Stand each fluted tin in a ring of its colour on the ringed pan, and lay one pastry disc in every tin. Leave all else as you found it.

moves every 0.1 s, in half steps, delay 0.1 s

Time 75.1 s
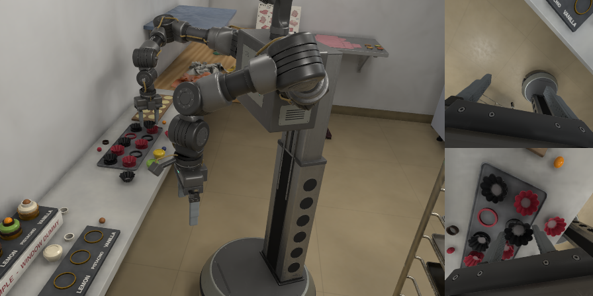C528 R428681636501600500588499548056e439588689 L486651451500600500468500595110e540550445

hold
hold
hold
hold
R500520500
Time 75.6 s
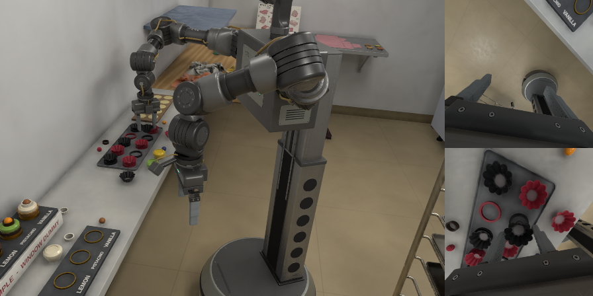C528 R426683632500600500588500548056e438589686 L486650451500600500468500595110e540550445

R499538502
R499542502
R499530502
R500520500
R503512499500500500510
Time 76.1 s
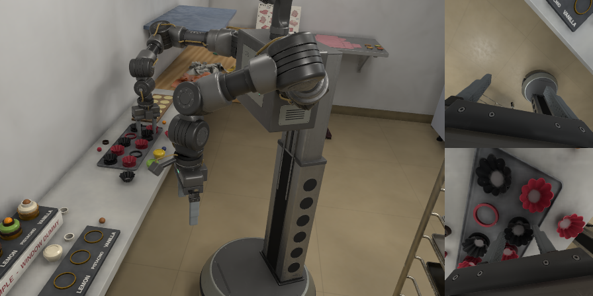C528 R426690632500600500588500548056e437594685 L486651451500600500468500595110e540550445

R503508499500500500508
hold
hold
hold
hold
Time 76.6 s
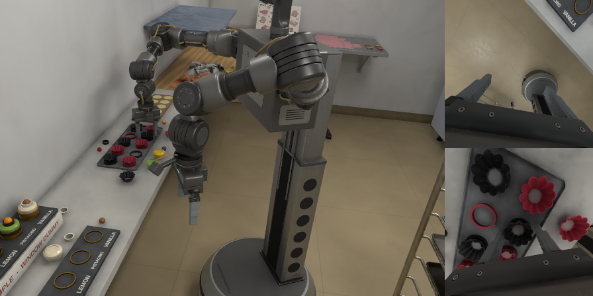C528 R426692632500600500588500548064e437595685 L486651451500600500468500595110e540550445

hold
R502472501
R507446503e504462511 Le500500500
R538436514e511456528
R572448526500500500507e519466540
R595472537
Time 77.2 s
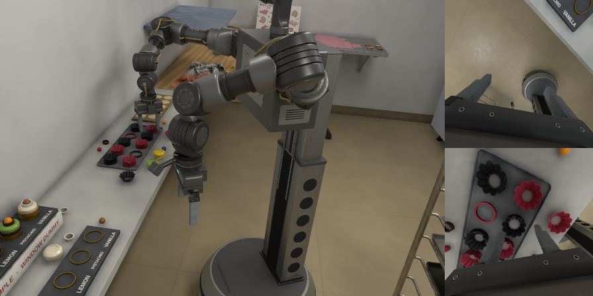C528 R431683634500600500588500548064e438589687 L486651451500600500468500595110e540550445

R597496538
R582510533
R560514522
R532510511
hold
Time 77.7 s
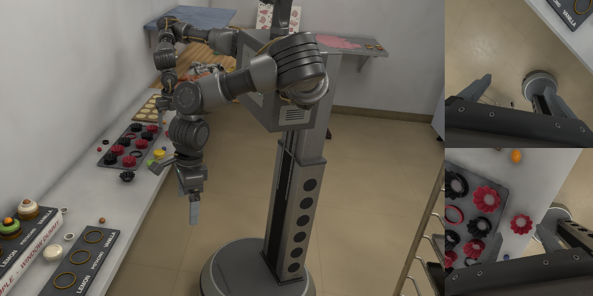C528 R451682642500600500588500548071e443590696 L486650451500600500468500595110e540550445

hold
hold
R500522500
R500544500
R500550500
R500540500
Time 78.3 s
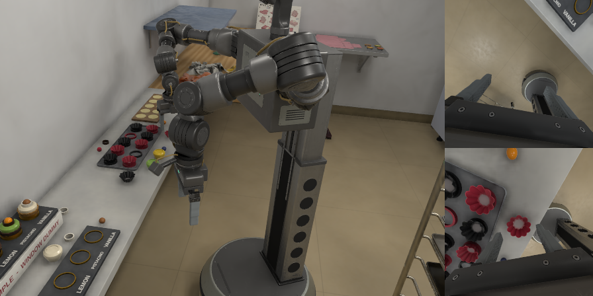C528 R451687642500600500588500548071e443593696 L486651451500600500468500595110e540550445

R500528500
R500518500500500500479
R500510500
hold
hold
